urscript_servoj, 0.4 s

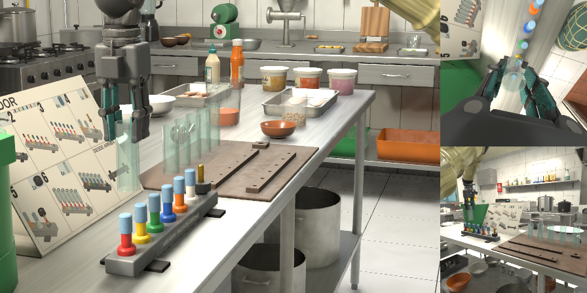R joints 125 0 43 64 -35 -75 -27, 880 90 1115, -1 0 -100, -92 40 1, 37. Torso joints 624. Base. Camera 803 1325 1388, -6 -97 -24, -100 7 -1
servoj([2.1884, -0.0046, 0.7551, 1.1111, -0.6113, -1.3022, -0.4670])
rq_move(171)
set_torso([0.624])
set_base([0.000, 0.000, 0.0000])

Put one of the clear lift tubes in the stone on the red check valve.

servoj([2.1467, -0.1030, 0.7727, 0.9862, -0.5900, -1.3396, -0.4504])
rq_move(255)
set_base([0.000, 0.000, 0.0001])
